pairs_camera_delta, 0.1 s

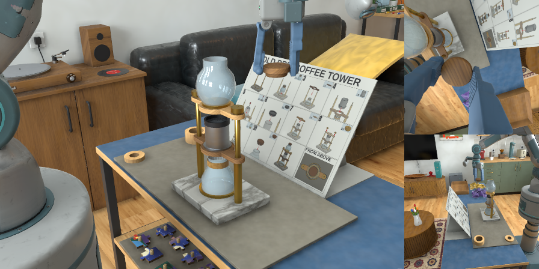R 178 -133 850, 6 92 39, 99 -3 -10, 54. Base. Camera 542, -4 -92 -39

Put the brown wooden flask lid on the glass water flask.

position x=-42 y=-36 z=+2 rotation rx=+0.0 ry=-0.2 rz=+0.4 grip=-6 | base forward=+0 left=+0 turn_left=+0.0
